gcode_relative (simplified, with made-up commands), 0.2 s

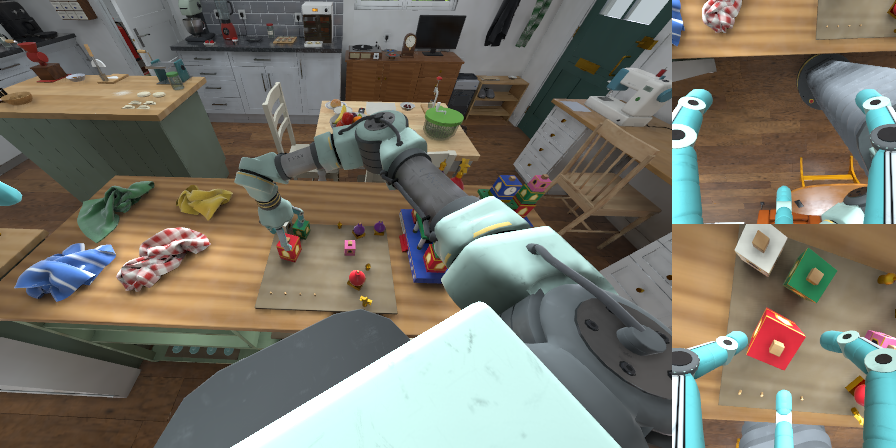R 544 -83 127, 4 -14 -99, -69 -72 8, 79, tips 0 -48 147, 41 24 147, -41 24 146. L 371 262 532, 0 0 -100, 0 -100 0, 142, tips 0 82 147, 71 -41 147, -71 -41 147. Base. Head -26 49. Camera 97 -32 671, 58 -29 -76, -44 -90 0

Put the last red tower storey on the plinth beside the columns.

T1 G91 G1 X-0.7 Y1.2 Z-1.3 A0.0 B0.0 C0.0 S79.6
T2 G91 G1 X-0.2 Y-0.3 Z0.1
